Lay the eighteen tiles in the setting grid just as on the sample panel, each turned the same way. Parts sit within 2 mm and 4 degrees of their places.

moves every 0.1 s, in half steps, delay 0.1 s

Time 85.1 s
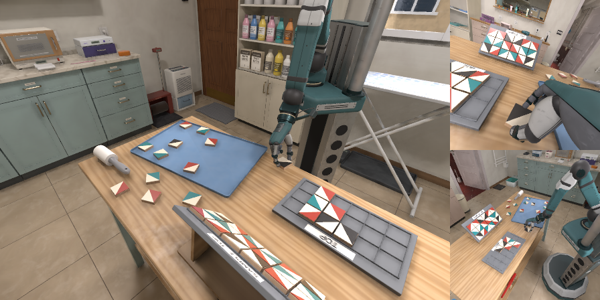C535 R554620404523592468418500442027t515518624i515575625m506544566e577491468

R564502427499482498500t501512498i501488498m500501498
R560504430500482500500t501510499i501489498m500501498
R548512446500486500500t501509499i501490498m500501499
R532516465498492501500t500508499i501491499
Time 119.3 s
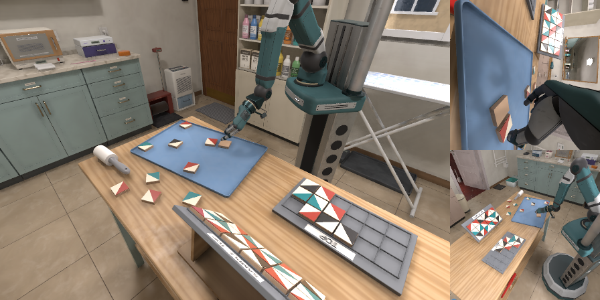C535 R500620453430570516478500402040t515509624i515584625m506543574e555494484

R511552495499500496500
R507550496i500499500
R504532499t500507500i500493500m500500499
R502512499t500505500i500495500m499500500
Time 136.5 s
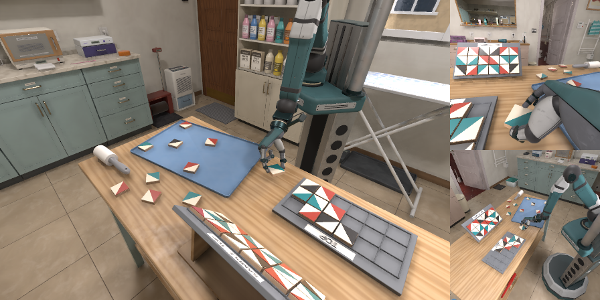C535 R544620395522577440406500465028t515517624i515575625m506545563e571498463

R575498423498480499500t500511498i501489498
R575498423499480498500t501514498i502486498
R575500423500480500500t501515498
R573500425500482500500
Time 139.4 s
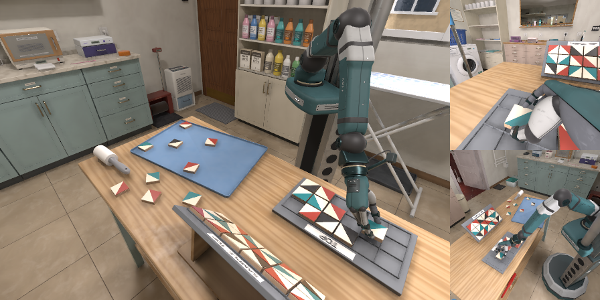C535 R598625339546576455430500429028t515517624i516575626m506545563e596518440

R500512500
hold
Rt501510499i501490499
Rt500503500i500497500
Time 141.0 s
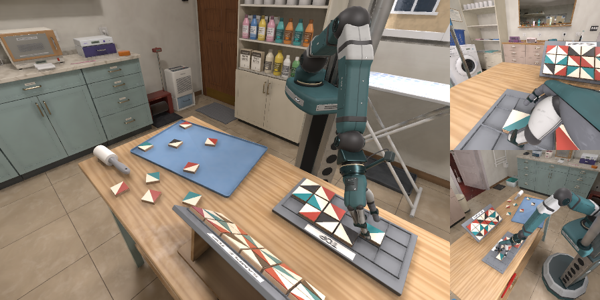C535 R596622340546576454429500430040t515509624i515584626m506544574e595515441

R416486559498518499500
R412496560498518499500
R412500560499518498500
R410502561499520498500
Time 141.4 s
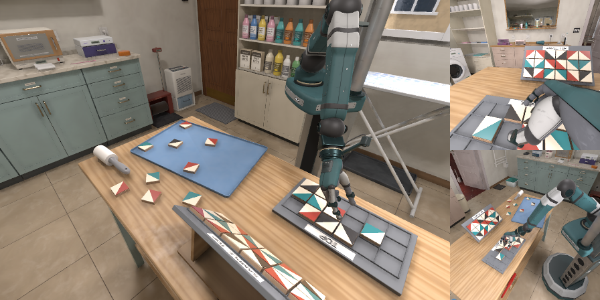C535 R580618352541574447421500438040t515509624i515584626m506544574e589508447

R410500561498520499500
R411500563498520499500
R410500561498520499500
R410500561498522499500
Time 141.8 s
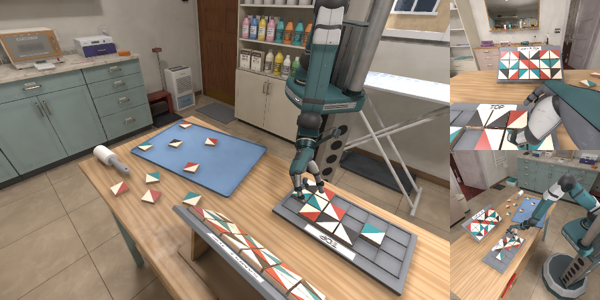C535 R559618366533573440412500452040t515509624i515584626m506544574e578504453

R411502563498522499500
R411502563498522501500
R410500561498522501500
R410500561498522499500
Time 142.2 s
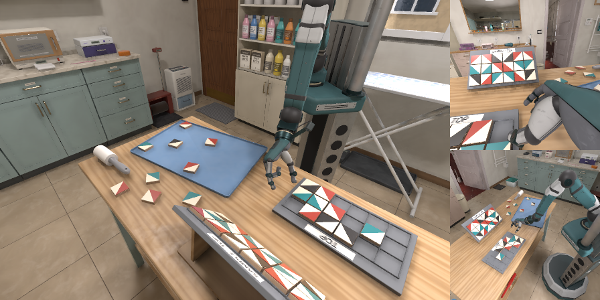C535 R540618379523571434406500467040t515509624i515584626m506544574e570503458

R411500563498522499500
R409500563498522501500
R409502563498522501500
R411502563498522501500
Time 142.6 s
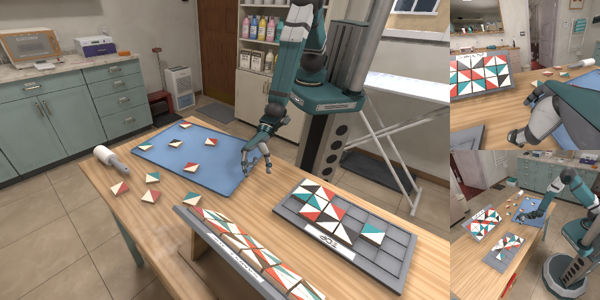C535 R521618391513570430402500483040t515509624i515584626m506544574e562502464

R411500563498522501500
R411500563498522501500
R411500563498522501500
R409500563496522501500
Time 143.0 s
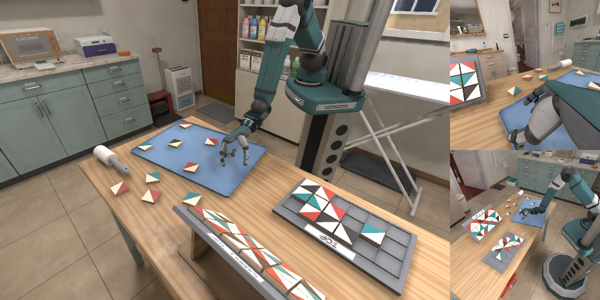C535 R503618404501569428400500498040t515509624i515584626m506544574e554503470

R410500565496522501500
R411502565498522501500
R411502563498522501500
R413502562498520501500
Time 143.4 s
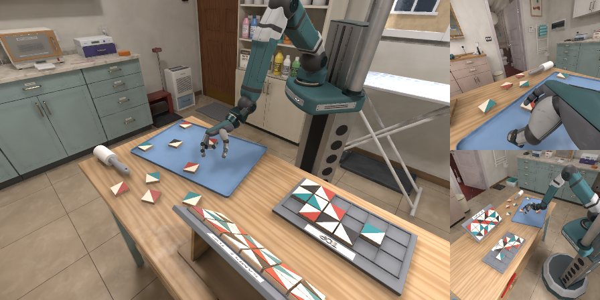C535 R486618415491567427401500512040t515509624i515584626m506544574e548505474

R425508555498518501500
R441512544498514501500
R465510526
R487504512
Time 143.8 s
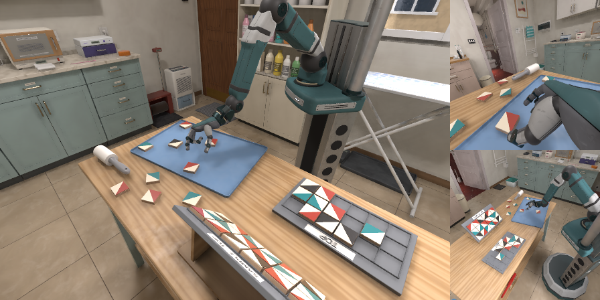C535 R470620426482566427403501525040t515509624i515584626m506544574e542508479

hold
hold
hold
hold
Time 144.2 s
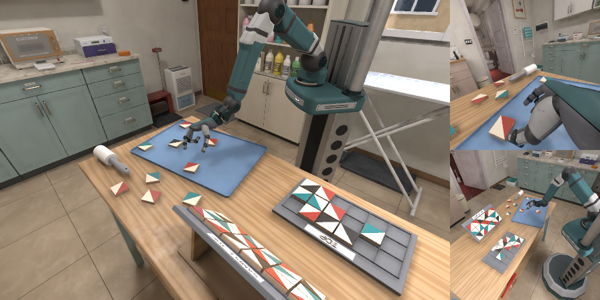C535 R469620427481566427403500526040t515509624i515584626m506544574e541509480

hold
R497506480500496500500
R491514459500494500500
R488524445502492499500
R489532443502492499500
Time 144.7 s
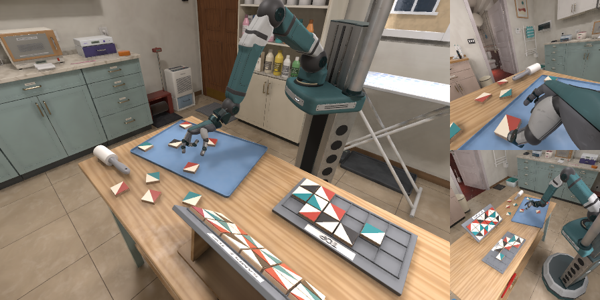C535 R467622422483566427403500523040t515509624i515584626m506544574e540511478

R493540458500494500500
R496544476500496500500i500501500
R497530490t500508500i500493500m500500499
R499512498t500505500i500496500m499500500
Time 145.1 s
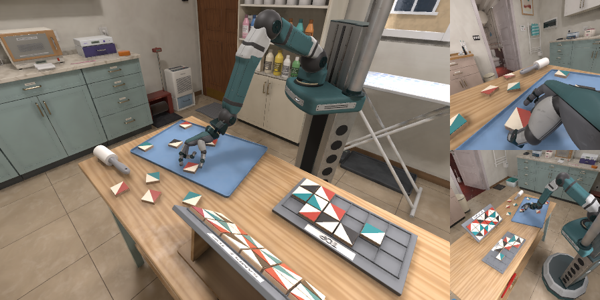C535 R466631414486567427402500519040t515509624i515585626m506544574e538520473

R501500502498500501500i500496500
R501500502498502501500t500503500i500496500m500500501
Rt500506499i500492499m501500500
Rt501520497i502479496m501500497
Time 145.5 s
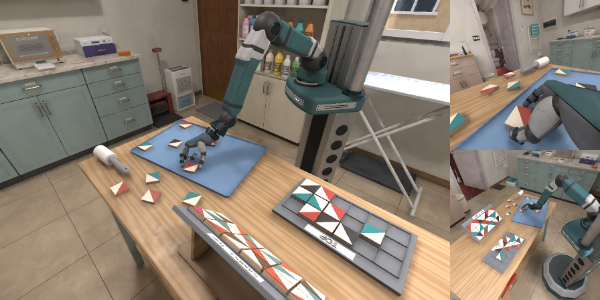C535 R466631414485566426402500520030t515516624i515577626m506544574e537522472

Rt502524495i503476494
Rt501516497i501484497m500500497
R500498500502500499500t501511498i501489498m500500497
R500498500510494499500t501508499i500492499m500500497
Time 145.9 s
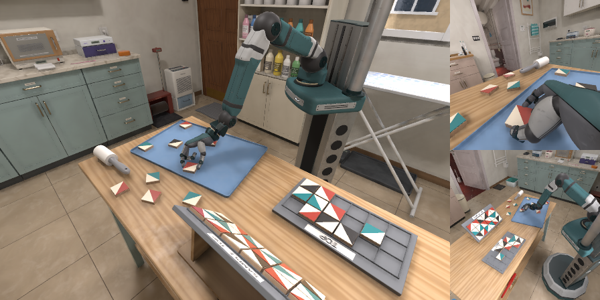C535 R466631414486566427402500520027t515518624i515575625m507544571e537522472

R498496499520490497500t501506500i501494500m500500497
R497496497526486495500t500504500i500496500m500500497
R497496497528484497500t500503500i500496500
R499496496526482497500t500502500i500497500m500500499
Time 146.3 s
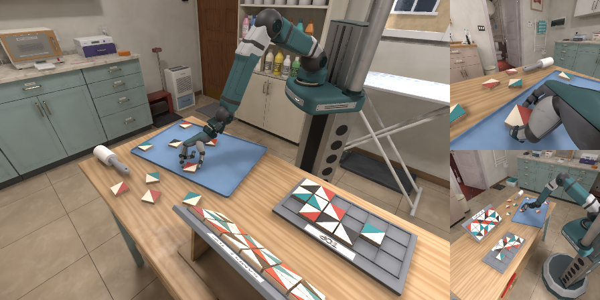C535 R466631414492577436401500512028t515517624i515576626m507544567e538519473

R499496496522484498500t500504499i500496499m500500502
R499496498514490498500t500510498i501490498
R499492498t501517497i502484497m500501500
R503470497501498502500t501523496i502478495m500500497
